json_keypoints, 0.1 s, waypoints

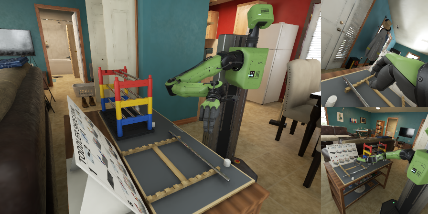R 492 -435 146, 47 -25 -85, 62 -60 51, 18, tips 15 30 124, 24 63 126, 6 63 125, -10 40 66. Base. Camera 1027 -725 441, -92 17 -34, 17 99 3
{"arm": {"points": [435.9, -405.1, 247.7, 480.2, -423.3, 136.0, 503.8, -446.2, 155.7], "thumb": [15.2, 30.2, 124.4], "index": [23.5, 63.4, 125.6], "middle": [6.3, 63.5, 125.1], "ring": [-10.0, 40.4, 66.0]}, "base": [0.0, 0.0, 0.000]}

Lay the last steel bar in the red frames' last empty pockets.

{"arm": {"points": [438.3, -415.6, 232.3, 471.6, -433.8, 117.0, 492.2, -460.2, 133.1], "thumb": [15.3, 30.2, 123.9], "index": [23.7, 62.9, 125.9], "middle": [6.3, 63.8, 125.1], "ring": [-10.0, 40.6, 65.8]}, "base": [-0.1, 0.0, 0.001]}
